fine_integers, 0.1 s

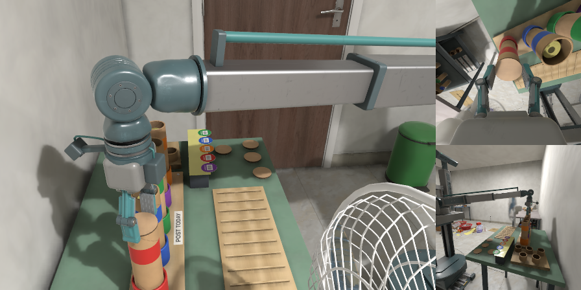R 1008 290 204, 0 0 -100, -34 -94 0, 52. Base. Camera 923 722 599, -8 -85 -51, -100 9 0
100831,28998,20364,-30920,5455,-39,5206,0,0,0

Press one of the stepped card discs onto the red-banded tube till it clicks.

100832,28998,20764,-30929,5456,50,4373,-18,-1,0
